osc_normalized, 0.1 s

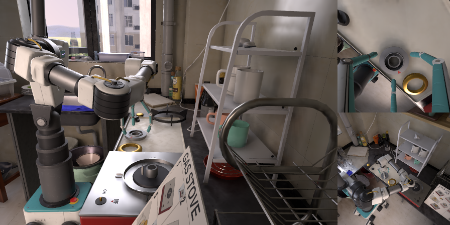R 419 -31 47, 0 1 -100, 26 -97 -1, 111, tips 0 -62 200, 54 31 200, -54 31 200. Base. Camera 511 -1002 465, 6 94 -32, 100 -6 3

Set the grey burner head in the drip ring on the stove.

[0.000, 0.000, -0.042, 0.000, 0.000, 0.000, -0.27, 0.000, 0.000, 0.000, 0.000, 0.000, 0.000, 0.000, 0.000, 0.000, 0.000, 0.000, 0.000]
